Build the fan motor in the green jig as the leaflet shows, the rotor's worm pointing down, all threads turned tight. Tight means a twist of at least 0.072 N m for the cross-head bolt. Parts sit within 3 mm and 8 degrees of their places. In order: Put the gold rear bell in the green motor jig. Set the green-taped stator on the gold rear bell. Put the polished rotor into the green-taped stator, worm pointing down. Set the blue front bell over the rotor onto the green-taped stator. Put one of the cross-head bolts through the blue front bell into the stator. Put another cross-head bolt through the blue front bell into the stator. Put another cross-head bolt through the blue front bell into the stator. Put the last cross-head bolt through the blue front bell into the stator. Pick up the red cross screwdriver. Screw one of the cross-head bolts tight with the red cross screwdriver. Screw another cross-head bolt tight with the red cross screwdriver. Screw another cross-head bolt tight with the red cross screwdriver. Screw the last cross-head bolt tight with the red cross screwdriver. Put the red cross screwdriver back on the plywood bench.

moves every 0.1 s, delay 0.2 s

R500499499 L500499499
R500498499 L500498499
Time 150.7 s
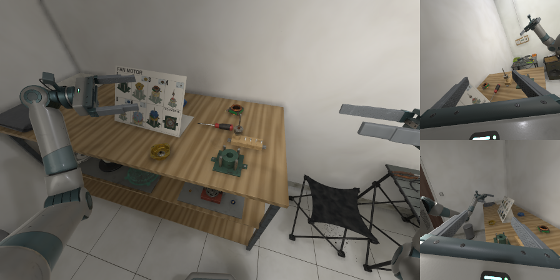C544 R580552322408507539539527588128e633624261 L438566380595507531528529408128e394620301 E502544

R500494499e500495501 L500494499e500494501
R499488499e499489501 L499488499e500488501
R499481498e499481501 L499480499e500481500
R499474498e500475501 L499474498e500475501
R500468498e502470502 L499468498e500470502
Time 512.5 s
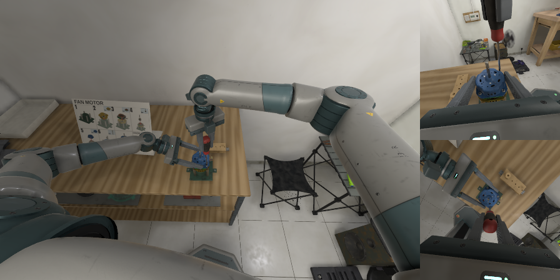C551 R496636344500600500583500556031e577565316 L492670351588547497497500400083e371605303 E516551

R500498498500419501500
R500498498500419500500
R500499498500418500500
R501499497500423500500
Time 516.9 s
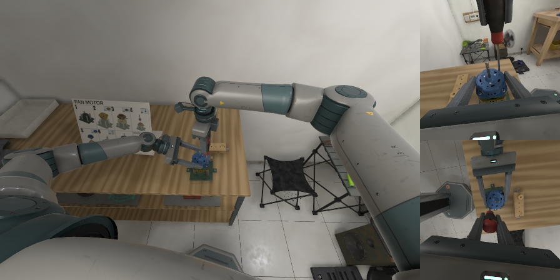C551 R496638344500600500547499588031e577565316 L492670351588547498497500400083e372605303 E516551

R502502498500581500500
R502502498500582500500
R502502498500581500500
R502502498500581500500
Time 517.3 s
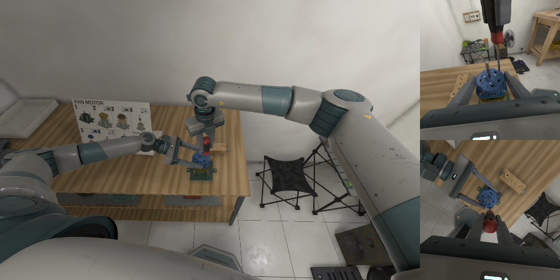C551 R497638344500600500597500526031e577567316 L492670351588547498497500400083e372605303 E516551

R501502497500582500500
R501502497500582500500
R501502497500582500500
R501502498500575501500
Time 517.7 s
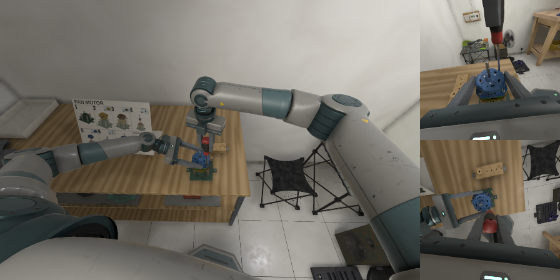C551 R497638344501600500584500445031e577570315 L492670351588547498497500400083e372605303 E516551

R501502498500554501500
hold
hold
hold
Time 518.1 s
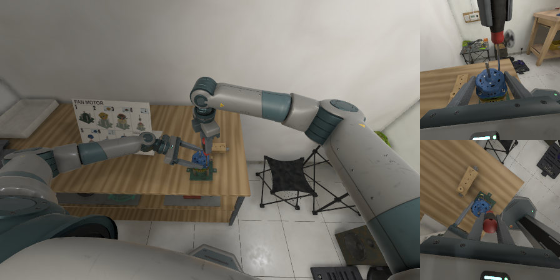C551 R497638344500600500538500407031e577573315 L492670351588547497497500400083e371605303 E516551

hold
hold
R501501498500499500500 L501499498500500500527
R501499498500496500500
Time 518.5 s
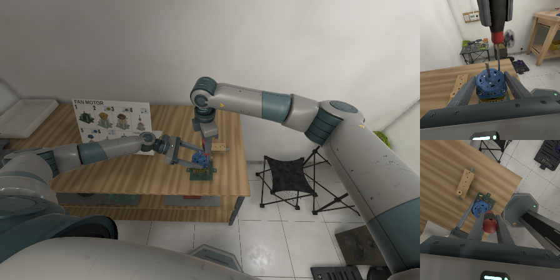C551 R497638344500600500531500405031e577573315 L492670351588547497497500400083e372605304 E516551

R501494498
R501488498
R501479498 L500499499
R501472499500498500500
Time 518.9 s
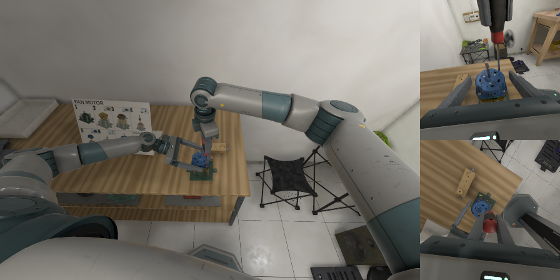C551 R497637343500600500534500406031e577573315 L492670351588547497497500400110e371605303 E516551

R504464501501493498500
R508459504501487496500
R513461508503478494500
R518469512504470492500
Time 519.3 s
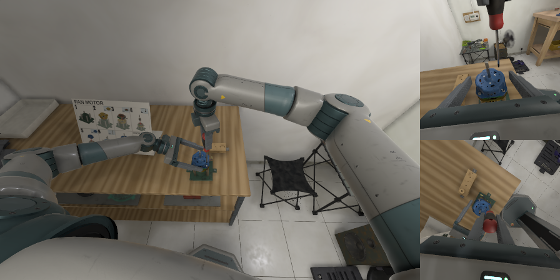C551 R497629344501600500538500407031e577569315 L492670351588547497497500400110e371605303 E516551

R521478515506464490500
R523485517508461489500
R523490518509460489500
R522493518510460490500
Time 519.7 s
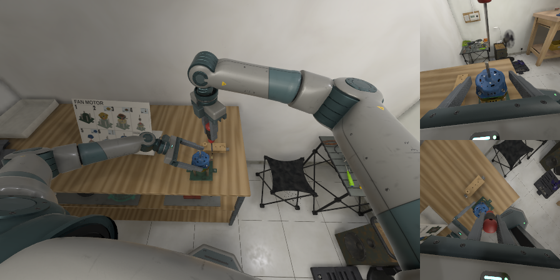C551 R502620348508599506564499423031e577560316 L492670351588547497497500400110e372605303 E516551

R521496519511460491500
R519497519512460492500
R519497519513460493500
R517497519515460494500
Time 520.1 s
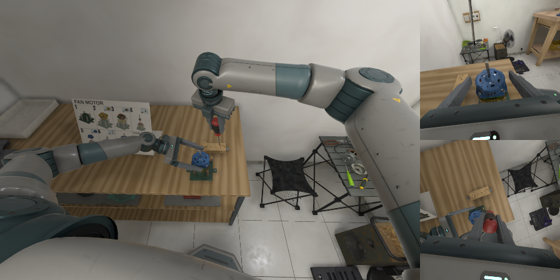C551 R509618354513597521589498455031e581554316 L492670351588547497497500400110e372605303 E516551

R516497518516460496500
R515497517517460497500
R514497516517461499500
R513498516518461500500
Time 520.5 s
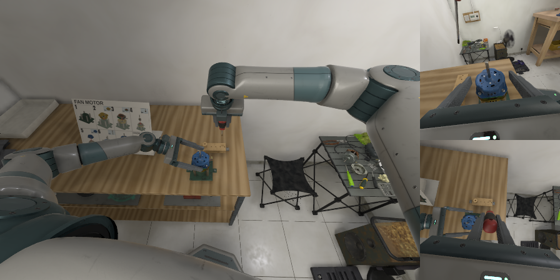C551 R514618361504591542600495500031e594552312 L492670351588547497497500400110e371605303 E516551

R512501515519461502500e557514473
R511504514519462504500e559517469
R510508512520462506500e558524465
R510512510519462508500e556526462 L500498499
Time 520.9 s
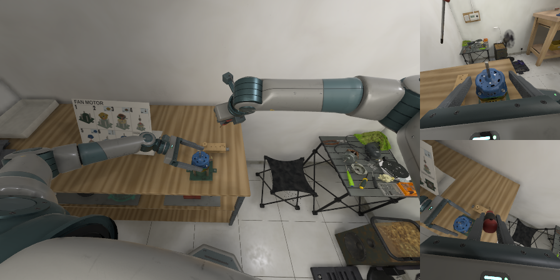C551 R517618365486583555594493534031e606553307 L492670351588547497497500400110e371605303 E516551

R510518508519462510500e553527460 L493495499
R510522507517463511500 L485491499
R510522505515467512500 L476488499
R509520504512472511500 L471485499
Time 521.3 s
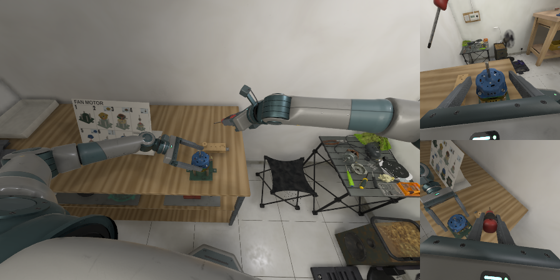C551 R516622371458569558574489566031e619559298 L487669353588547497496500400110e367604306 E516551

R509518503510477510500 L468483500
R509515504508481509500 L473479503500501501500
R510512506507484508500 L479474507500502502500
R512510507506486507500e463447528 L486470511501504503500
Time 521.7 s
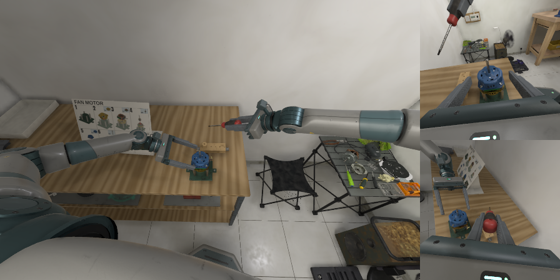C551 R518630372432555548550487586031e625556292 L477664354588547497496500400110e360598302 E516551

R514510507506487506500e467468523 L499466515501506505500
R515512505505486506500e475493518 L516463519501508507500e516484533
R514513503504487506500e482508513 L534460523501510509500e529487545
R515512503502490505500e488514509 L546461526501511510500e542490554
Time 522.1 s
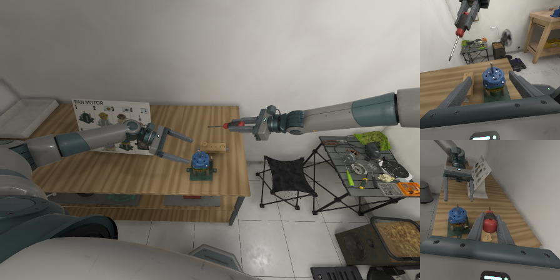C551 R525634373422547541538484591031e621545298 L479655356586551493492500400110e364593303 E516551

R512509503501493503500e492513506 L550462530502512512500
L548463532503513514500
R503501500 L545460535504513515500
L542458536504512514500
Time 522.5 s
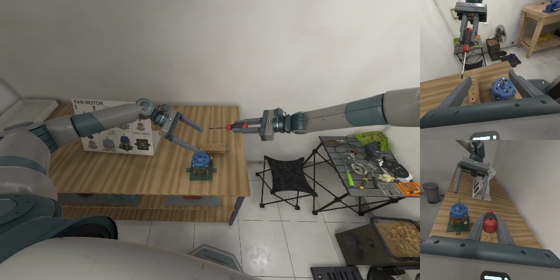C551 R526637376416543534530484594031e614547301 L489644367578560483479500402110e373589322 E516551

L542460535504511513500
L546466532504509511500
L547480523503507509500
L545495512
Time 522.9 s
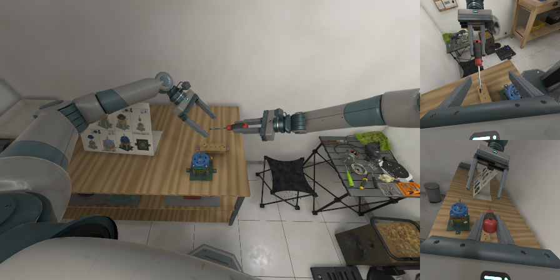C551 R528639379416543533529484594031e617549305 L503635379568570478469500405110e390586335 E516551

L537507502
L527512496501501501500
L517510495
hold
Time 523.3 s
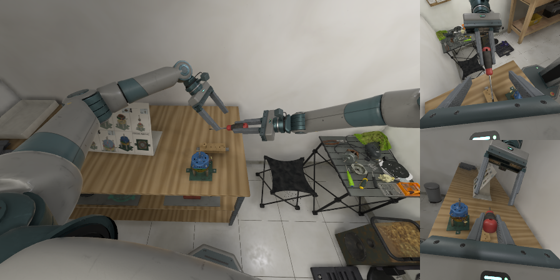C551 R525638376416543534530484594031e613548301 L514633380562574475463500407110e405582343 E516551

hold
hold
hold
hold
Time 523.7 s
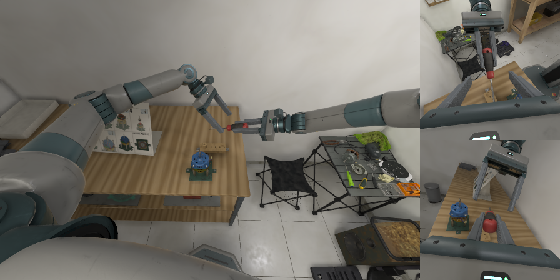C551 R528639379416543533529484594031e617549305 L519636382563574476464500407110e410585345 E516551

L505503497500500500460
L509507495500500500460
L515512493500500500460
L517515492500500500474
L517514493
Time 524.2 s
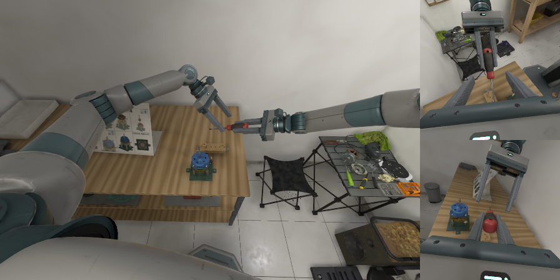C551 R528639379416543533529484594031e617549305 L520637382563574476464500407070e411586345 E516551

L514511494
L509506495
hold
hold
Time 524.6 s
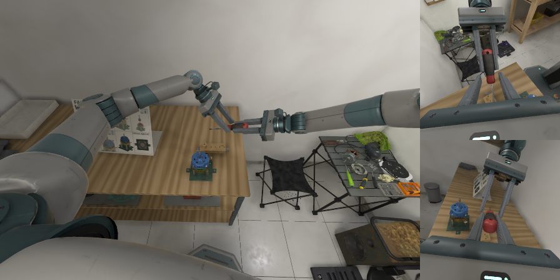C551 R526637376416543534530484594031e614548301 L522640377562574475463500407051e411587344 E516551

hold
hold
L500499499500500500460
L500499499500500500460
